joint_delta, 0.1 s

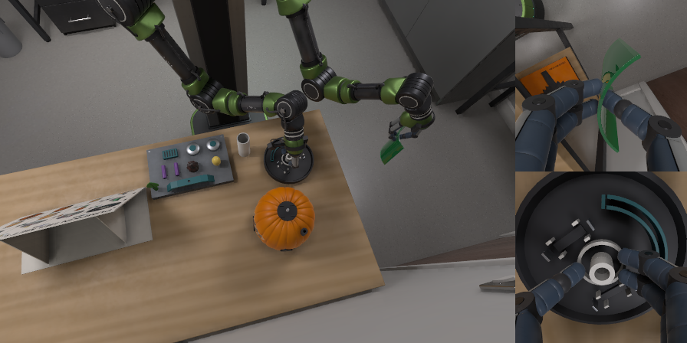R joints -50 24 98 -28 -93 -141, 472 164 41, -1 -1 -100, -100 -3 1, 32, tips 0 -25 145, 12 25 146, -12 24 146. L joints 34 26 107 -15 -98 -161, 504 540 98, -2 -4 -100, 50 86 -5, 0, tips 0 7 145, 12 -7 146, -12 -7 146. Torso joints 501. Base. Camera 840 -45 959, -35 9 -93, 23 97 1

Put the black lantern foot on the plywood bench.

R499507509499486493499t500500500i500499501m500500500 Lt500492496i500507496m500506497 B500500500
